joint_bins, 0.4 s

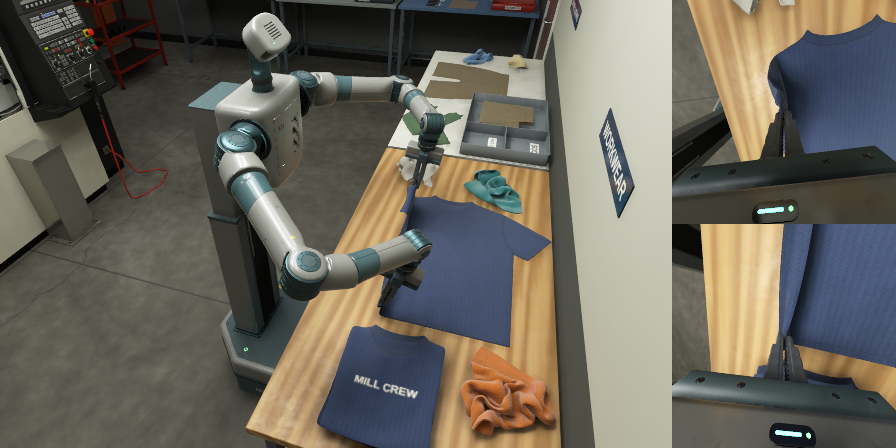R joints 71 43 -88 97 -92 91 -37, 534 -258 881, -29 0 -96, 96 1 -29, 4. L joints 73 49 -78 113 86 -97 -26, 519 257 977, -13 0 -99, 99 1 -13, 4. Torso joints 789. Base. Camera 719 -1170 1941, -27 73 -63, 94 33 -2

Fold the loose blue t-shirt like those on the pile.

129 116 127 100 140 140 113 0 131 114 122 89 135 126 104 12 128 128 128 128
